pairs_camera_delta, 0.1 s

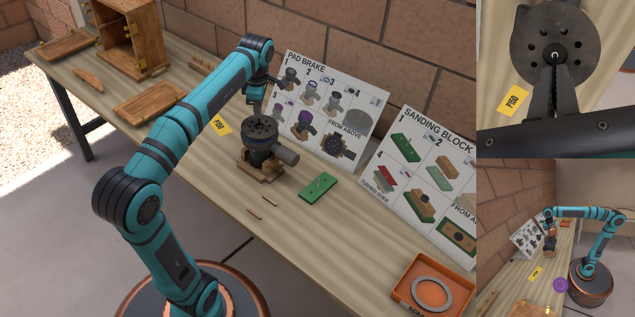R 62 -144 1310, 6 70 71, -22 71 -67, 5. Base. Camera 1084, -5 -70 -71

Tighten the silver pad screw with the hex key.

position x=+2 y=-1 z=+2 rotation rx=+2.4 ry=+26.5 rz=+26.9 grip=-4 | base forward=+0 left=+0 turn_left=+0.0
